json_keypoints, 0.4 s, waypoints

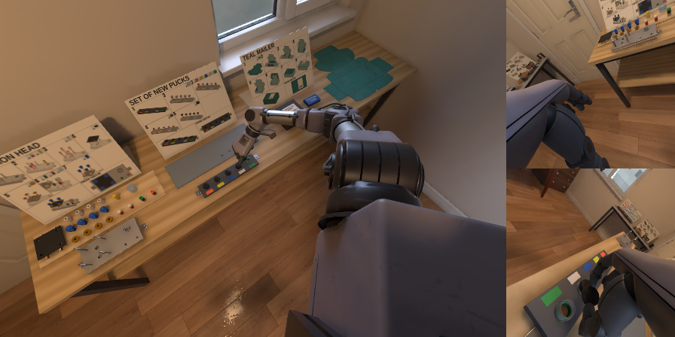R 337 -494 45, 15 4 -99, 37 92 10, 13, tips 15 27 108, 22 64 108, 5 45 63, -12 43 56, -28 40 51. L 320 310 187, 0 0 -100, -100 0 0, 96, tips 15 12 123, 26 -105 124, 5 -106 125, -16 -106 122, -40 -102 103. Base. Camera 176 -60 865, 11 -43 -89, -97 -25 0
{"right": {"points": [318.6, -499.4, 163.8, 331.2, -509.3, 43.8, 343.3, -479.1, 47.0], "thumb": [15.0, 26.9, 107.7], "index": [22.5, 64.1, 108.5], "middle": [5.0, 45.1, 62.9], "ring": [-11.8, 43.3, 55.6], "little": [-27.6, 39.6, 51.1]}, "left": {"points": [320.2, 309.7, 307.0, 262.2, 309.9, 187.0, 378.2, 310.0, 187.0], "thumb": [15.0, 12.0, 123.1], "index": [25.9, -105.4, 124.4], "middle": [5.0, -106.2, 125.3], "ring": [-16.1, -106.4, 121.7], "little": [-39.7, -102.0, 103.2]}, "base": [0.0, 0.0, 0.000]}

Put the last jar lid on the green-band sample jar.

{"right": {"points": [300.1, -510.3, 162.2, 328.8, -511.0, 45.3, 323.7, -491.6, 45.6], "thumb": [16.5, 33.9, 105.6], "index": [22.6, 58.1, 106.3], "middle": [5.0, 44.3, 63.4], "ring": [-11.6, 42.6, 56.0], "little": [-27.4, 39.5, 51.3]}, "left": {"points": [320.3, 309.9, 306.7, 262.3, 309.8, 186.7, 378.3, 309.9, 186.6], "thumb": [15.0, 11.9, 123.1]}, "base": [0.1, 0.0, 0.000]}
